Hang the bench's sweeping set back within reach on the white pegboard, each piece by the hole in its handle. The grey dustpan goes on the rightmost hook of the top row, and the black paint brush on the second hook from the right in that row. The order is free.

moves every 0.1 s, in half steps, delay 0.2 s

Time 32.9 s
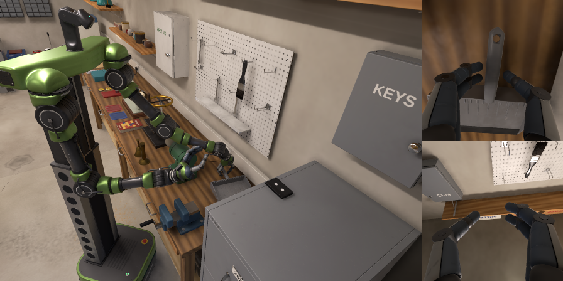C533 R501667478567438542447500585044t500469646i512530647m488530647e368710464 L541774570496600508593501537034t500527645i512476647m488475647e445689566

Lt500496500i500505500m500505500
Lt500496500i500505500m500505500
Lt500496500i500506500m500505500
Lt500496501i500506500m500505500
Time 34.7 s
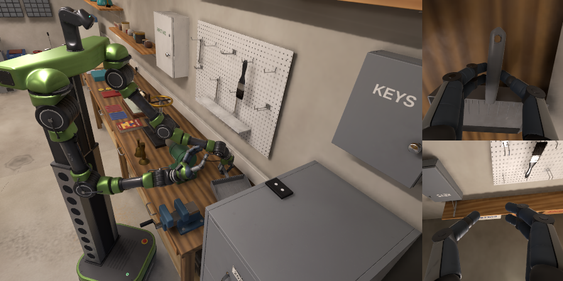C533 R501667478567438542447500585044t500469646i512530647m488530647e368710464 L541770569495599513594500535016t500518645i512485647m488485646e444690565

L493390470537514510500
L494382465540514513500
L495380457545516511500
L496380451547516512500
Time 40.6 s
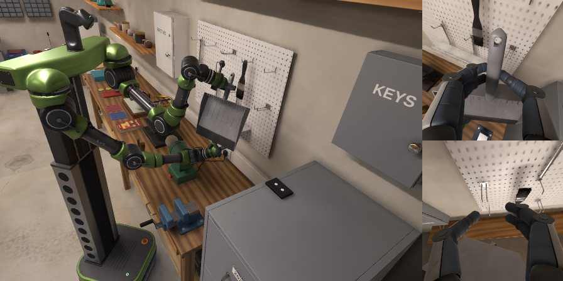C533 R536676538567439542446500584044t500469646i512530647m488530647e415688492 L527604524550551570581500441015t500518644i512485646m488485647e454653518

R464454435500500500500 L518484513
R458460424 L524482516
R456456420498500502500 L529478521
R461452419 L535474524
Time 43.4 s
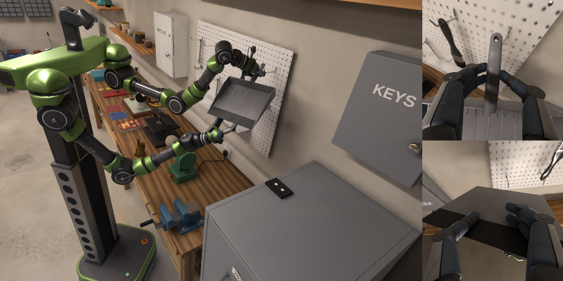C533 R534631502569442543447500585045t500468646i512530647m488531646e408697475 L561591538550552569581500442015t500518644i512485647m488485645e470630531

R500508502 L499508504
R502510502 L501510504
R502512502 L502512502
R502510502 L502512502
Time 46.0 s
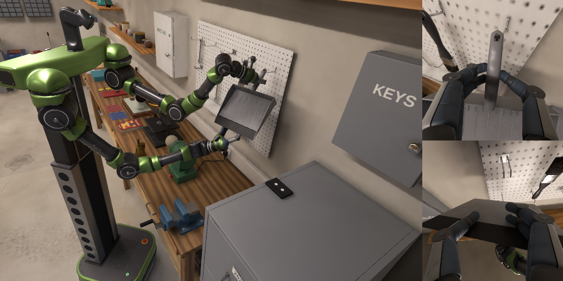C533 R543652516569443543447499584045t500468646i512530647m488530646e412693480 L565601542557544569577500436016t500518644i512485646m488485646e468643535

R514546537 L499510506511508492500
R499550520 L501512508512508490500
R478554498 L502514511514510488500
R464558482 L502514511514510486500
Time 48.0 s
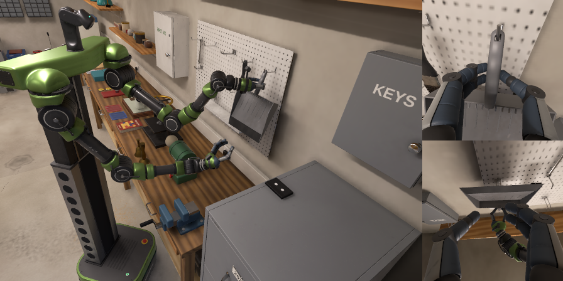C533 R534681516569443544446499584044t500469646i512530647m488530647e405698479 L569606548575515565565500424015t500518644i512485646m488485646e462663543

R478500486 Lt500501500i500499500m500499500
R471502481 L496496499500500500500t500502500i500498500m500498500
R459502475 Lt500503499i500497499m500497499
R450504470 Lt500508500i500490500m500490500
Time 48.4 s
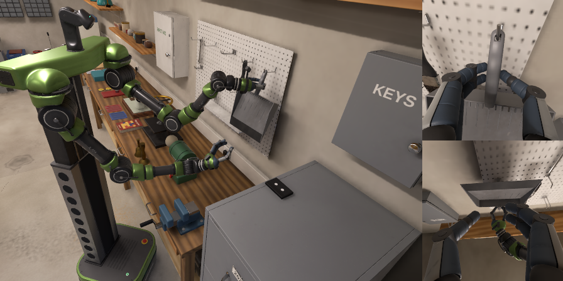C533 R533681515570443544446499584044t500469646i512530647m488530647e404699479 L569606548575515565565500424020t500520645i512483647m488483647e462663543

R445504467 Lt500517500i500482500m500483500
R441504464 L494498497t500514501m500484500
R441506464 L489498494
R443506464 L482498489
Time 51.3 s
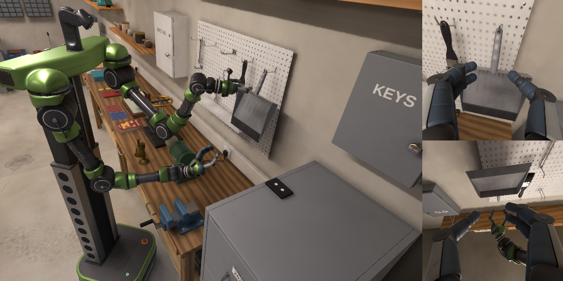C533 R515684504569443544446499584044t500469646i512530647m488530647e384707471 L546604532575514565565500424055t500537646i512465647m488464647e453669532

done
